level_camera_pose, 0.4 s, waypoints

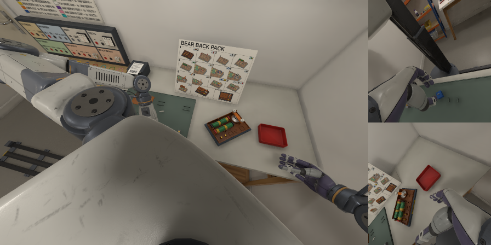R 381 483 101, -74 41 53, 66 60 45, 96, tips 15 -12 123, 21 106 124, 4 106 125, -13 107 122, -28 104 102. L -176 558 284, 0 100 0, -19 0 98, 29, tips 15 -25 125, 24 -69 125, 6 -69 126, -10 -40 66, -21 -39 60. Base. Head 47 60. Camera 629, 0 87 49, 100 0 0
R595621275426541553566560545096t500500500i500500500m500500500r500500500l500500500 L456640321500600500481500598029t500500500i500500500m500500500r500500500l500500500 B500500500 E500500

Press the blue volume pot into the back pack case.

L456641321500600500481500598029r500500499l499500499
